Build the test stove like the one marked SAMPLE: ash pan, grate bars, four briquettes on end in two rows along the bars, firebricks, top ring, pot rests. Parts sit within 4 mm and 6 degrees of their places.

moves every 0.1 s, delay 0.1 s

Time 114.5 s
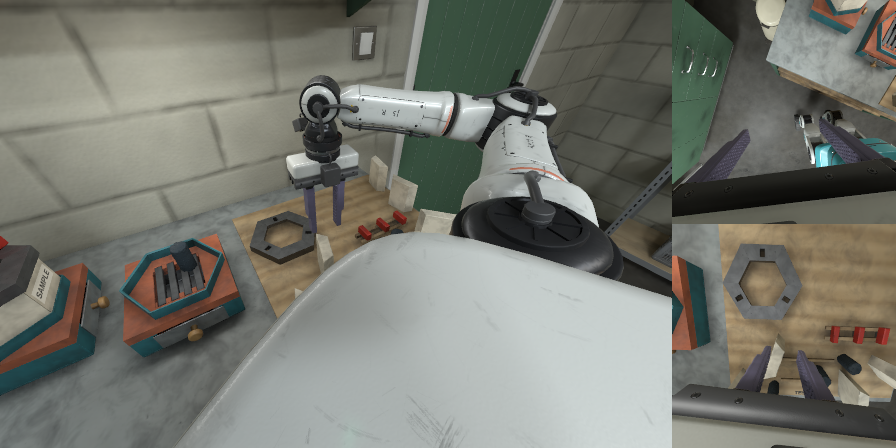C541 R495599359500600500591500541048e567538348 L400526193500600500547500588128e439482133 E438541

R550508511e539497472
R549509511500499499500e534500472
R549509512500498499500
R548510511
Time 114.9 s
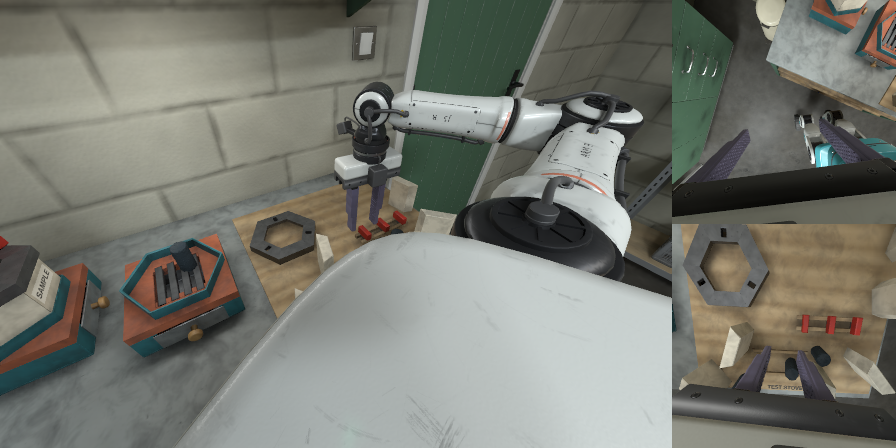C541 R517602364500600500590501543048e584536335 L400526193500600500547500588128e439482133 E438541

R546510510500499500500
R538508509500499500500
R527505506
R515503504
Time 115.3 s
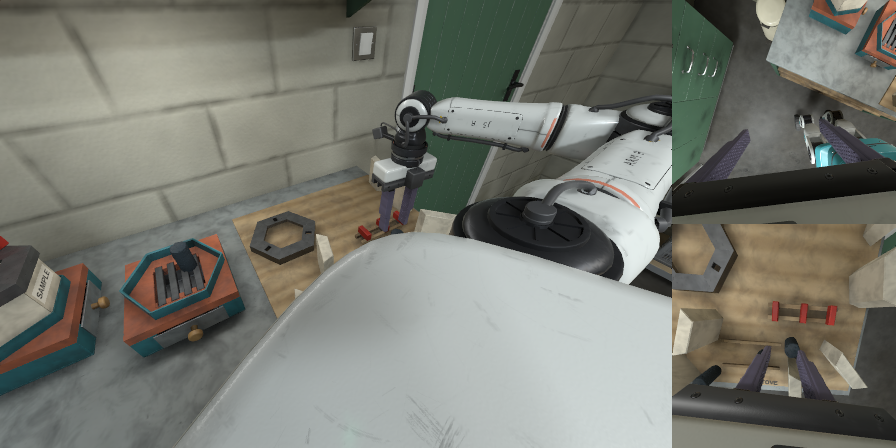C541 R535606368499600499590501545048e594534323 L400526193500600500547500588128e439482133 E438541

R506501502
hold
R500500500
hold
hold
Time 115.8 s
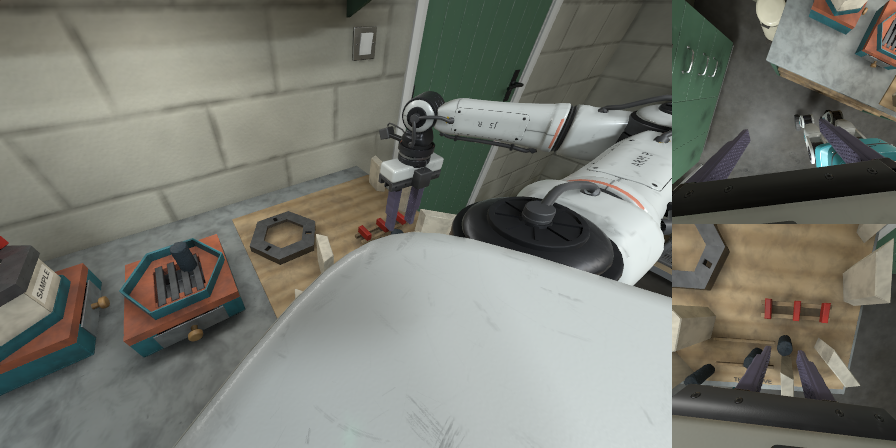C541 R538607369500600500590500545048e596534321 L400526193500600500547500588128e439482133 E438541

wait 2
R500506500e500504500
R500513501
R501520501501499500500
R501523501
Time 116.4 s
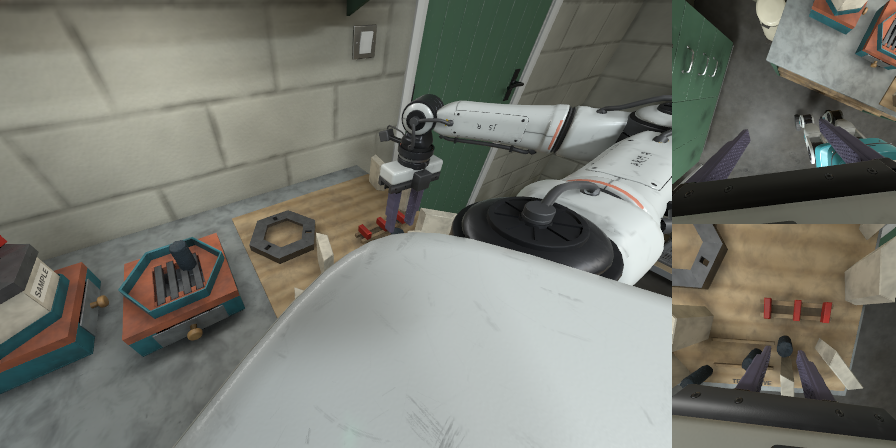C541 R538609369500600500589500545048e596533321 L400525193500600500547500588128e439481133 E438541

R500522500
R500518500
R500511500
R500506500
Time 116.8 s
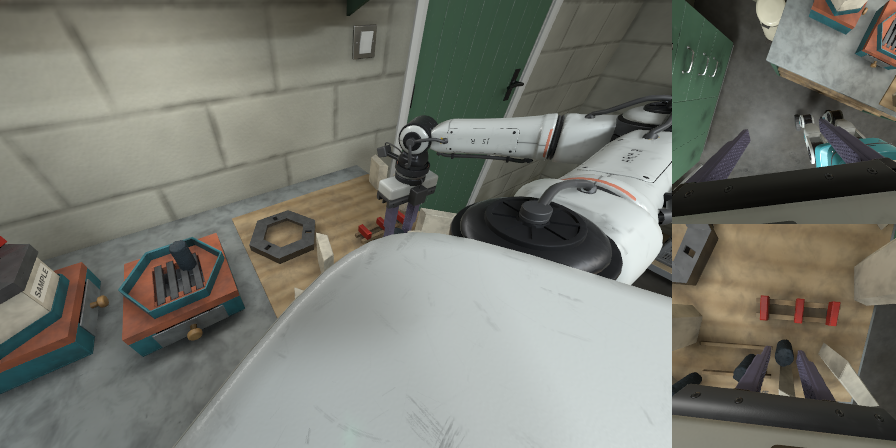C541 R538618369500600500589500545048e595533322 L400526193500600500547500588128e439481133 E438541

hold
hold
R500500500500500500480
hold
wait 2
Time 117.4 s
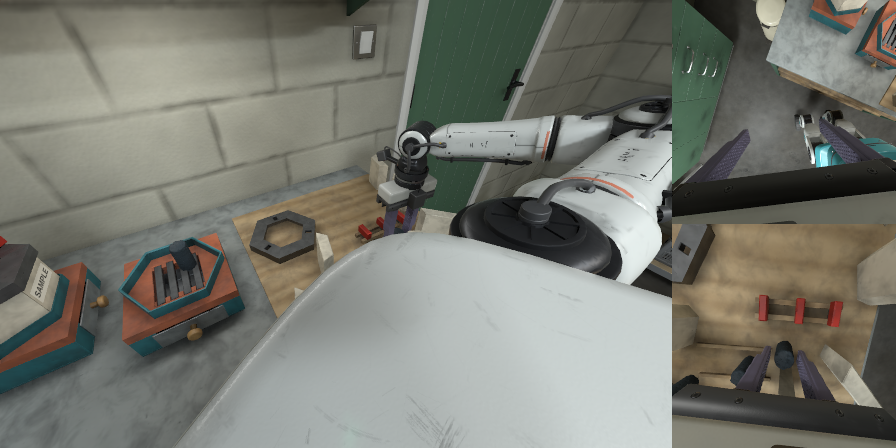C541 R538619369500600500589500545048e595533323 L400526193500600500547500588128e439481133 E438541

hold
hold
hold
R500500500500500500493
R500500500500500500504
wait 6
R500495500e500493501 Le499495498
R500489500
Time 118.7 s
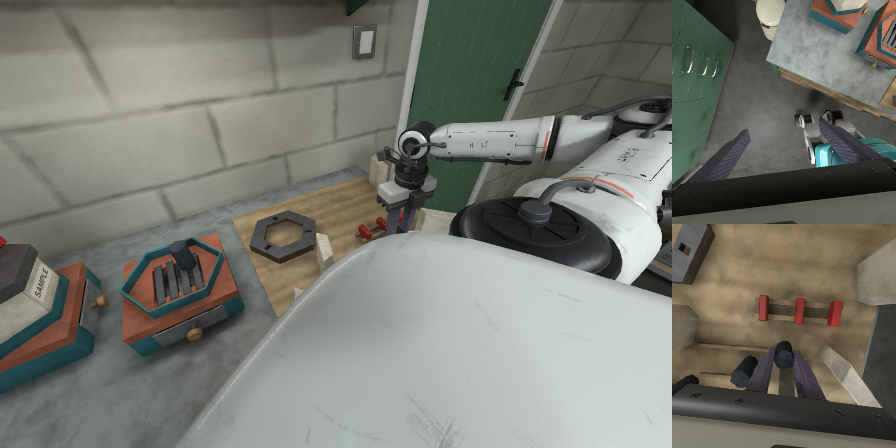C541 R538619369500600500589500545032e595533323 L400526193500600500547500588128e439481133 E438541

R495482498500501500500
R488475496500502500500
R477471493500503500500
R466471489499503500500
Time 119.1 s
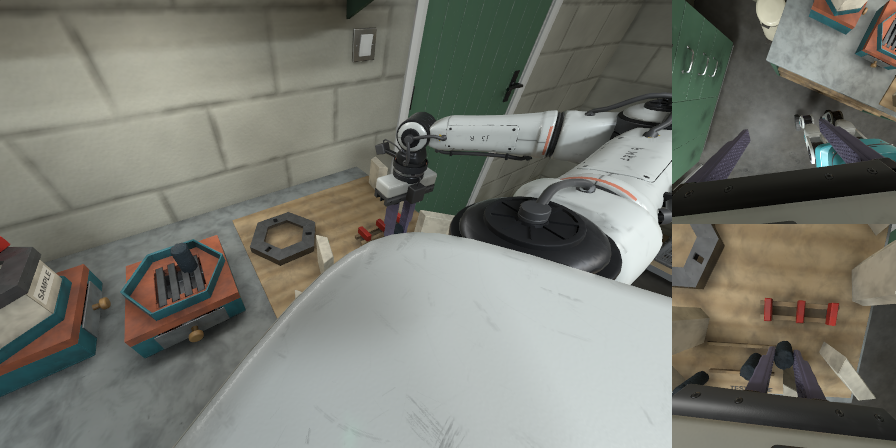C541 R535612368500600501590500543032e594533324 L400527193500600500547500588128e439482132 E438541

R459471487499504500500e482506523
R457471486500505500500e479508525
R456471486500505500500
R455473486500505500500
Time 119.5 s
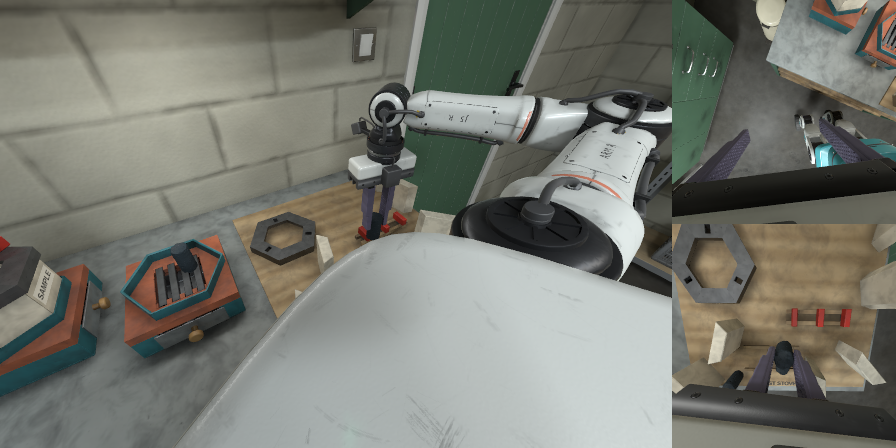C541 R519600363500600501592500538032e588534332 L400527193500600500547500588128e439482132 E438541

R454478486500505500500
R452484485499505500500
R451489485499505501500
R449493484500506501500
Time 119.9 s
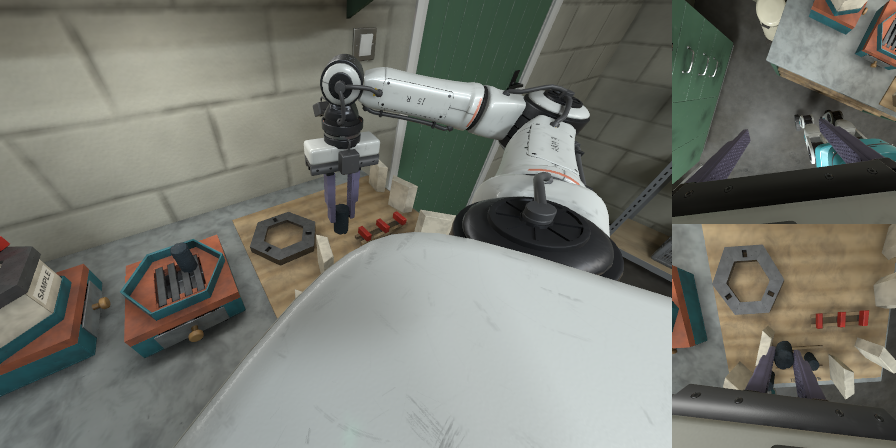C541 R499590357501600500595499531032e571536345 L400527193500600500547500588128e439482133 E438541

R448495484500506500500
R449496484500506500500
R449496484500506501500e447501512
R449495483501506501500e446498508
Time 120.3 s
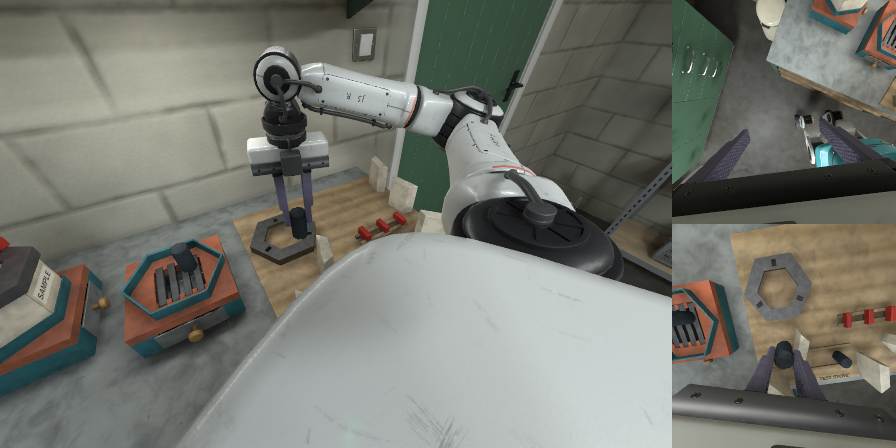C541 R473588349501600500598499521032e542539356 L400527193500600500547500588128e439482132 E438541

R448494484501505501500e446498504
R448495484500505501500
R449495484500506501500
R449495484500506501500e449491490
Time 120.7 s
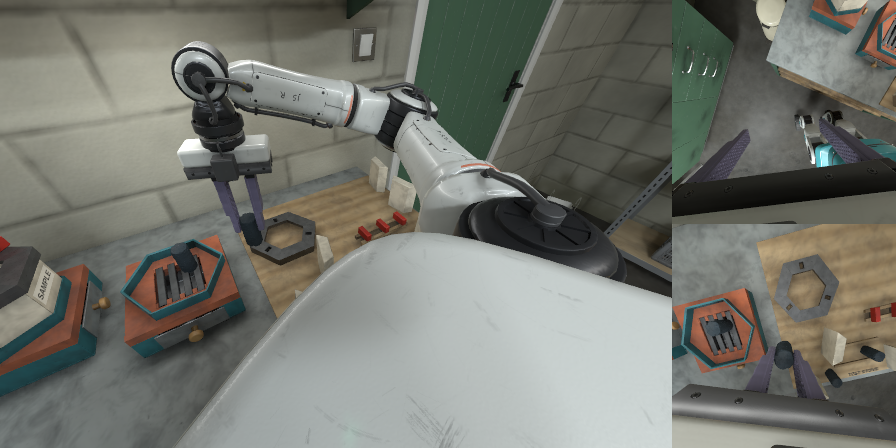C541 R453585343501600500599499514032e524539356 L400527193500600500547500588128e439482132 E438541

R449495483500505501500e451485487
R450496484501505501500
R457502487501505501500
R467510490500504501500
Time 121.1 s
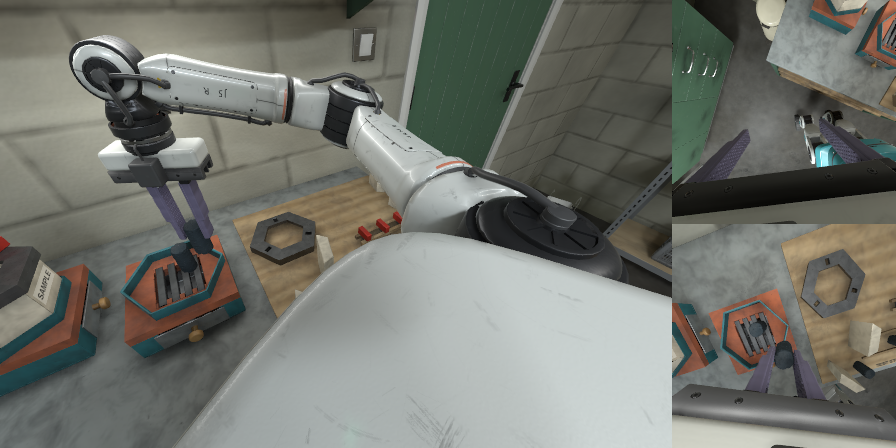C541 R431584335501600500600499505032e502534351 L400527193500600500547500588128e439482133 E438541

R481519495
R492526498
R499529500
R500527501
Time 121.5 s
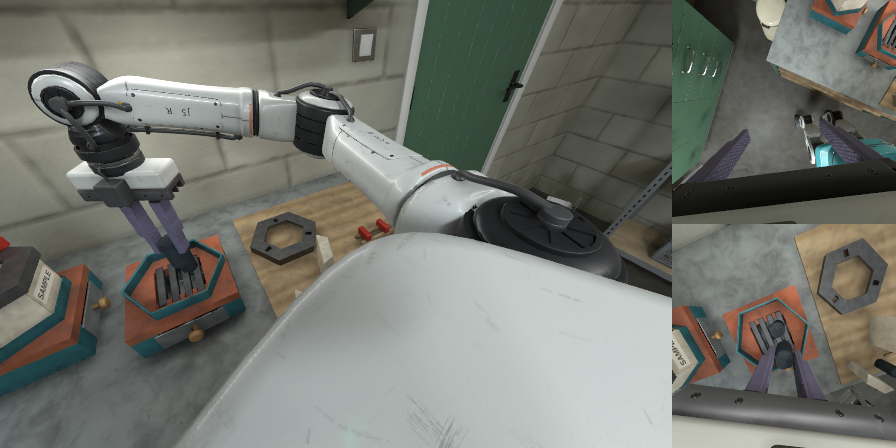C541 R421591332500600500600500502032e493537347 L400527193500600500547500588128e439482133 E438541

R500521500
R500513500
R501506500
hold
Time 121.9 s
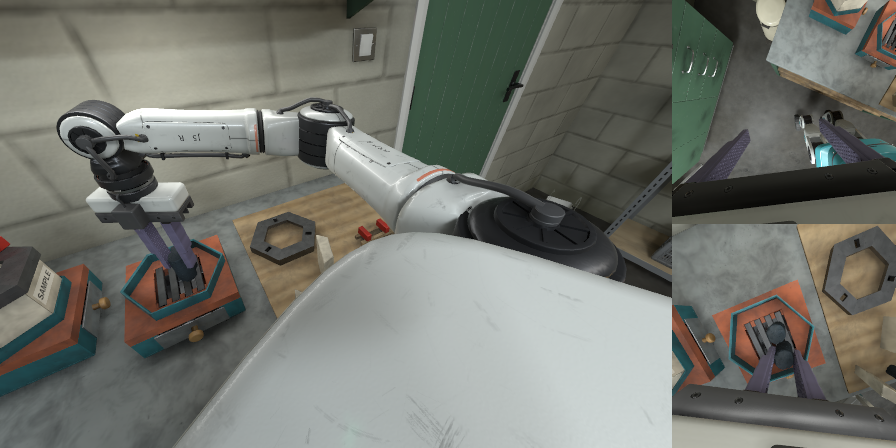C541 R421601333500600500600500502032e494541347 L400527193500600500547500588128e439482132 E438541

R500500500
hold
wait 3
R500502500
R500505500
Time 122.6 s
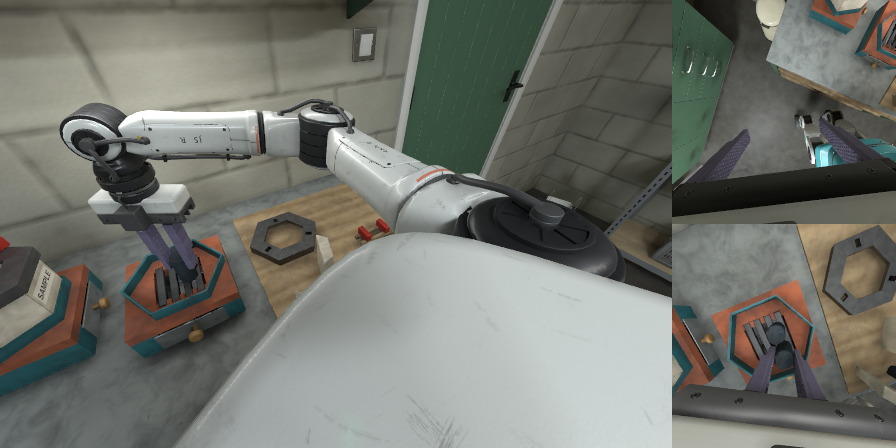C541 R421601333500600500600500502032e494542347 L400527193500600500547500588128e439482132 E438541

R500507500
R500506501
R500505501
R500503500
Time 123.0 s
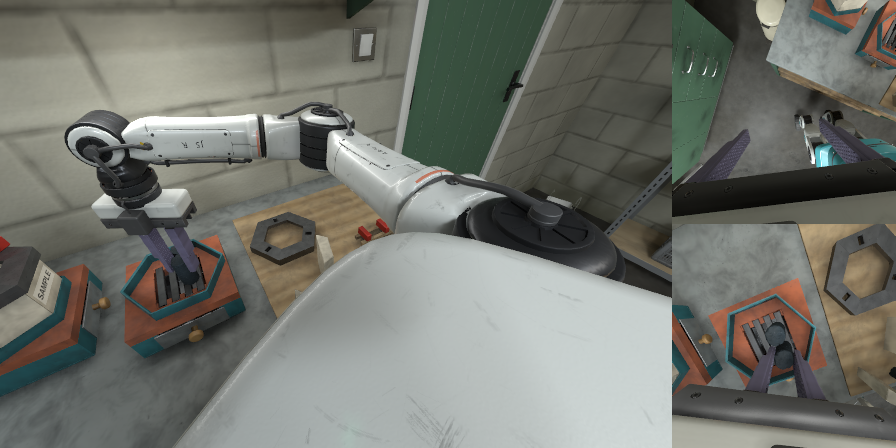C541 R421603333500600500600500502032e494543347 L400527193500600500547500588128e439482132 E438541

hold
R500500500
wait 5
R500500500500500500510
R500500500500500500506
hold
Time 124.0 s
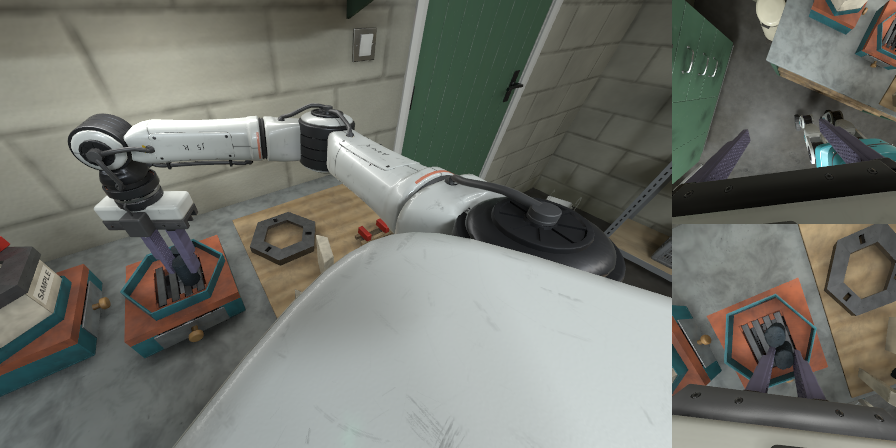C541 R421604333500600500600500502032e495543347 L400527193500600500547500588128e439482132 E438541

hold
hold
hold
R500497500
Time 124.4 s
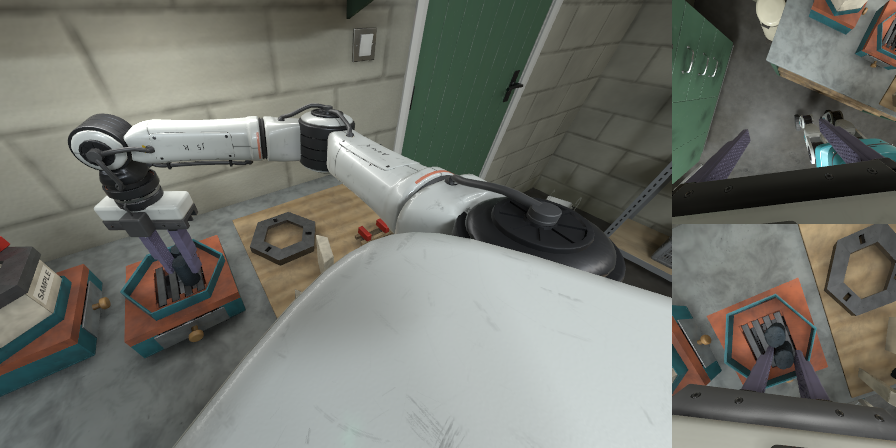C541 R421604333500600500600500502038e495543347 L400527193500600500547500588128e439482132 E438541

R500491500
R502484500500500500510
R505477499
R515476497498498500500
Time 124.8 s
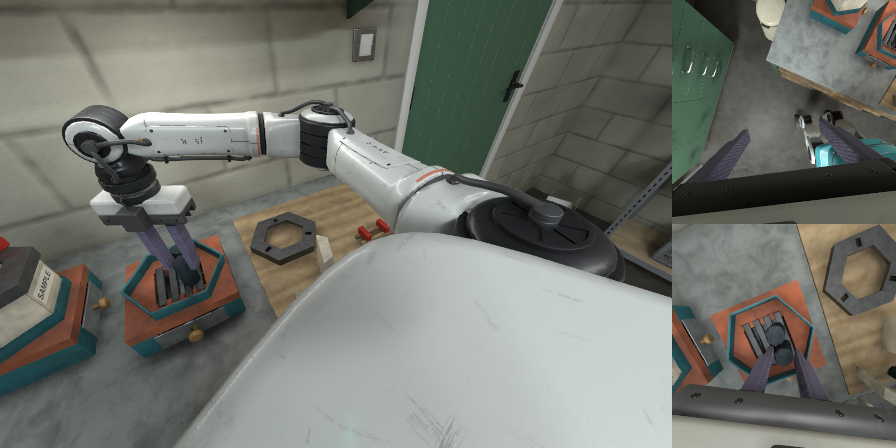C541 R421601333500600500600500502038e495541348 L400527193500600500547500588128e439482132 E438541

R528482495495495500500
R541492495494494499500
R549499493493493499500
R553502492492492498500
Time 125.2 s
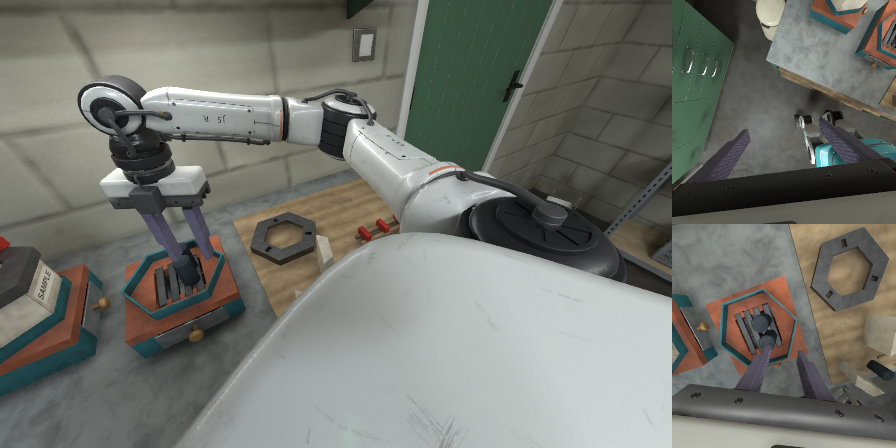C541 R433593331500600495600500508048e505540352 L400527193500600500547500588128e439482132 E438541

R554504492492492498500
R555506492492492498500
R555506492491491498500
R554506492491491497500
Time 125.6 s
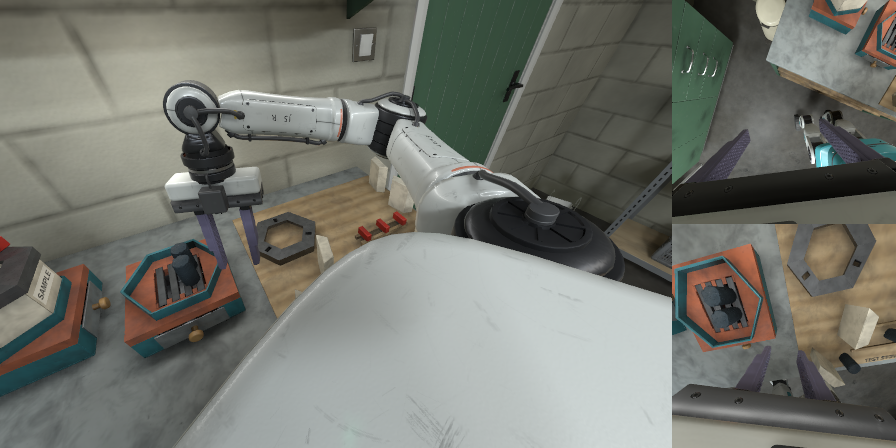C541 R456594327502599484598501520048e526542356 L400527193500600500547500588128e439482132 E438541

R554506492492492496500
R555506492493492496500
R555505492492492497500
R554505492492492497500
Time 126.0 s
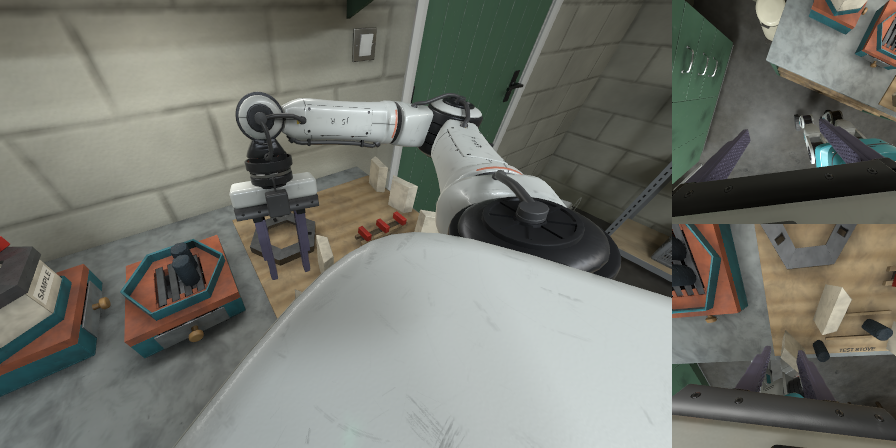C541 R480597324509596474595500532048e548541355 L400527193500600500547500588128e439482132 E438541

R552506493493492496500
R544505495494493496500
R530504496496495498500
R517503498498497499500
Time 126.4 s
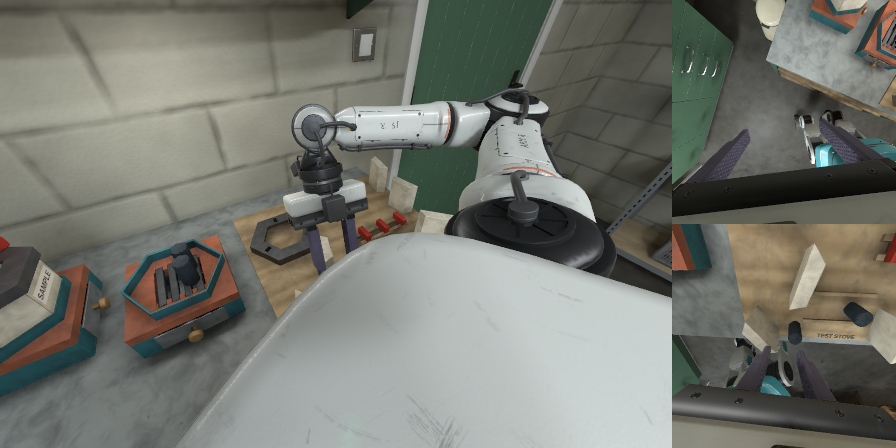C541 R504599321517592465590500543048e569537347 L400527193500600500547500588128e439482132 E438541

R507501499499499499500
hold
hold
hold
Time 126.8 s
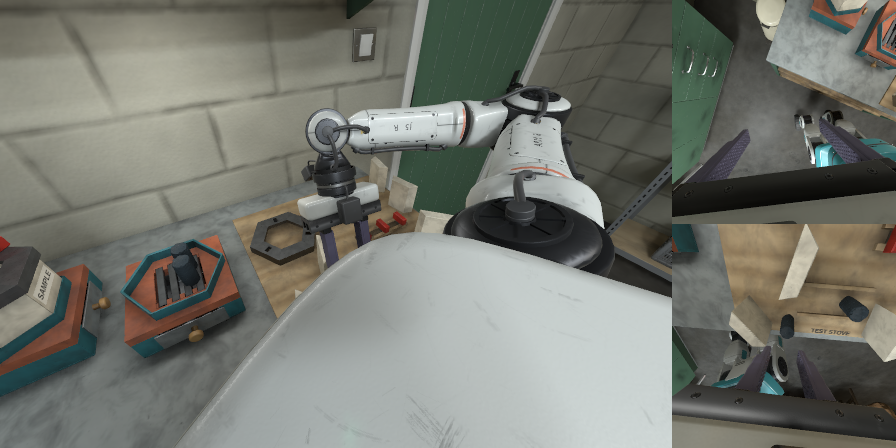C541 R507600320518592464589500545048e570536346 L400527193500600500547500588128e439482132 E438541

hold
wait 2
R500506501
R500514501
R501523501
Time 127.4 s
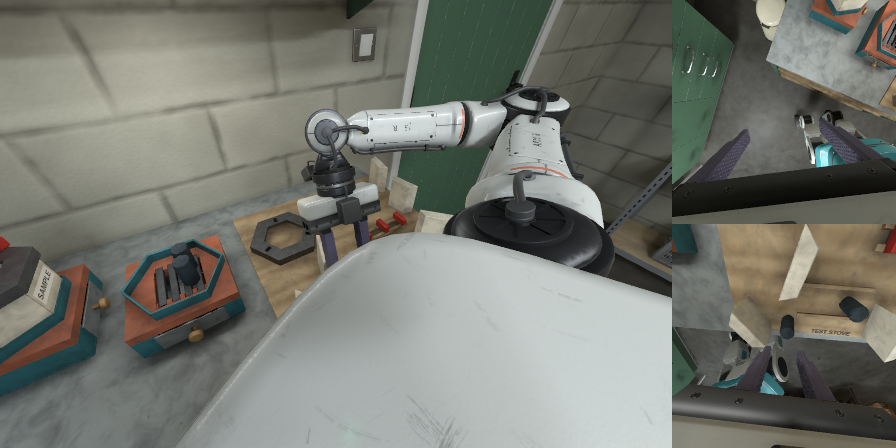C541 R507601320518592464589500545048e570536346 L400527193500600500547500588128e439482133 E438541

R501529501
R501529501
R500525501
R500520500
